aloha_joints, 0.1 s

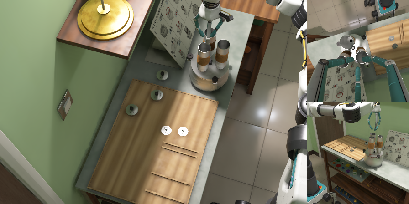R joints 82 85 -67 86 -92 105 139, 430 -555 339, 0 0 -100, 75 67 0, 27, tips 0 -20 199, 17 10 199, -17 10 199. Torso joints 473. Base. Camera 277 490 1747, 17 -44 -88, -96 -29 -4
[1.425, 1.484, -1.166, 1.498, -1.610, 1.827, 2.419, 0.15, 0.000, -0.020, 0.199, 0.017, 0.010, 0.199, -0.017, 0.010, 0.199, 0.473, 0.000, 0.000, 0.000]

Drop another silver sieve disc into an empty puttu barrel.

[1.357, 1.454, -1.187, 1.674, -1.580, 1.742, 2.531, 0.16, 0.000, -0.020, 0.199, 0.017, 0.010, 0.199, -0.018, 0.010, 0.199, 0.473, 0.000, 0.000, 0.000]
